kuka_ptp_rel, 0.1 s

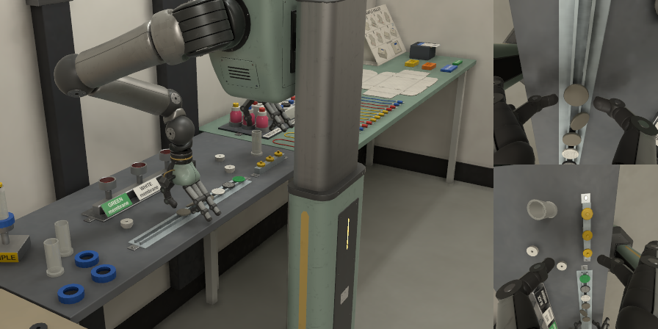R joints 96 83 -123 132 -68 -18 -45, 311 -375 143, 0 0 -100, -100 0 0, 65, tips 0 -42 141, 23 102 130, 0 41 142, -23 102 130. L joints 70 16 -120 114 -65 -31 6, 289 63 22, 0 0 -100, 100 0 0, 50, tips 0 35 130, 23 -102 129, 0 -33 132, -23 -100 132. Torso joints 796. Base. Camera -738 1305 806, 51 -77 -38, -84 -55 -1

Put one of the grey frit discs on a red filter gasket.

R: GRIP(66.2)
L: PTP_REL {A1 0.21, A2 -0.27, A3 -0.98, A4 -0.49, A5 1.18, A6 0.08, A7 -0.42}
L: GRIP(46.4)
L: SET_thumb({thumb_x 0.0, thumb_y -2.6, thumb_z -1.7})
L: SET_middle({middle_x 0.0, middle_y 2.9, middle_z -1.1})
L: SET_ring({ring_x 0.0, ring_y 1.1, ring_z 1.0})
